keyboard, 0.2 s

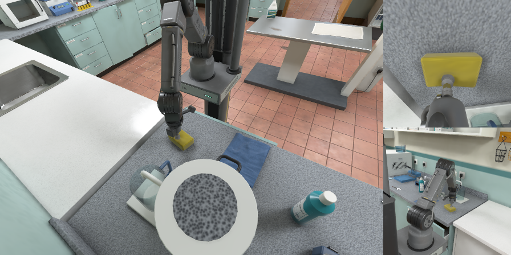R -96 580 445, 0 100 0, 84 0 -54, 40. Base. Camera 1505, -5 76 65, 100 7 0

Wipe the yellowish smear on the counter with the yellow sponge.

> d6 w30
